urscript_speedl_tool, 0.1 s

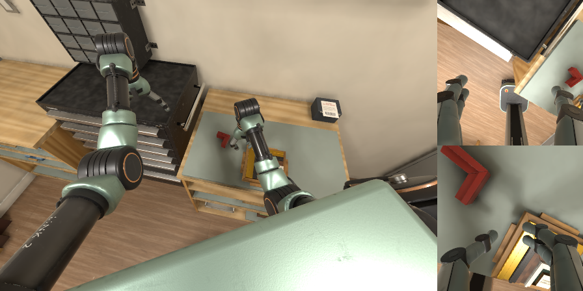R 111 658 427, 7 100 3, 95 -8 29, 38, tips 0 -28 145, 12 27 146, -12 27 147. L -268 474 457, 0 100 0, 95 0 31, 126, tips 0 75 145, 12 -74 147, -12 -74 147. Base. Camera 1556, 0 84 55, 100 0 0

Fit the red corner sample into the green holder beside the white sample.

speedl(in_tool([0.133, -0.155, -0.020, 0.03, -0.13, 1.49]), a=5) # right
rq_move(178) # right
set_thumb([0.000, 0.000, 0.000]) # right
set_index([0.000, 0.000, 0.000]) # right
set_middle([0.000, 0.000, 0.000]) # right
speedl(in_tool([0.000, 0.000, 0.000, 0.00, 0.00, 0.00]), a=5) # left
rq_move(0) # left
set_thumb([0.000, 0.000, 0.000]) # left
set_index([0.000, 0.000, 0.000]) # left
set_middle([0.000, 0.000, 0.000]) # left
set_base([0.000, 0.000, 0.00])
